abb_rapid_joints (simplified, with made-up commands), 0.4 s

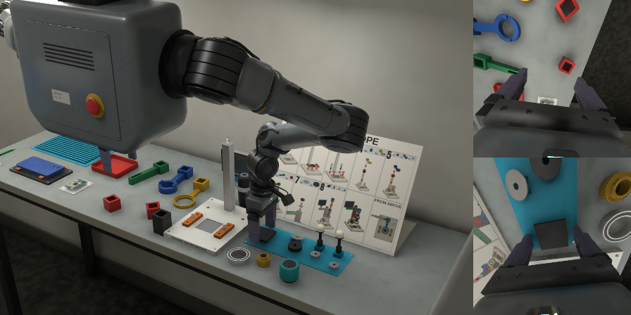R joints 56 31 -97 93 -65 -30 55, 373 -143 20, 0 0 -100, -100 -3 0, 80. L joints 86 67 -121 123 -61 -20 -130, 315 326 139, 0 0 -100, -100 3 0, 94. Torso joints 512. Base. Camera -789 -844 914, 74 50 -44, 55 -83 -2
T_ROB_R: MoveAbsJ [55.9,31.5,-97.0,93.0,-64.9,-30.0,55.0], v10, fine, tool0;
T_ROB_R: g_MoveTo 80.2;
T_ROB_L: MoveAbsJ [85.5,66.9,-120.7,123.3,-60.6,-19.8,-129.9], v10, fine, tool0;
T_ROB_L: g_MoveTo 94.0;
Set_torso [511.6];
Set_base [0.0,0.0,0.0];

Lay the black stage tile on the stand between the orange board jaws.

T_ROB_R: MoveAbsJ [55.8,31.5,-97.1,92.8,-64.7,-29.9,54.8], v10, fine, tool0;
T_ROB_R: g_MoveTo 47.2;
Set_base [-0.2,-0.1,0.0];
